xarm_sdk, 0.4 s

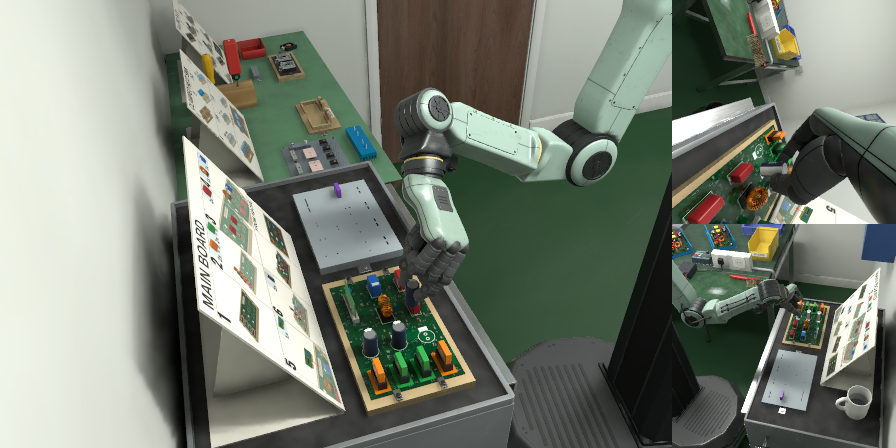R 548 284 76, 47 25 -84, -48 88 0, 6, tips 20 38 148, 22 73 150, 8 54 76, -14 52 67. Camera 639 934 710, 2 -79 -61, -100 3 -8
arm.set_servo_cartesian([548.2, 283.9, 75.8, -179.7, 32.4, -151.3])
arm.set_gripper_position(43)
arm.move_thumb(20.3, 38.5, 148.0)
arm.move_index(22.1, 73.0, 149.8)
arm.move_middle(8.1, 53.8, 75.5)
arm.move_ring(-13.5, 51.9, 67.3)

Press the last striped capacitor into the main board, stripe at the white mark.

arm.set_servo_cartesian([536.1, 310.4, 63.9, -180.1, 32.2, -134.4])
arm.set_gripper_position(0)
arm.move_thumb(22.8, 59.4, 141.0)
arm.move_index(25.1, 51.9, 141.7)
arm.move_middle(8.1, 53.8, 75.4)
arm.move_ring(-13.5, 52.0, 67.3)
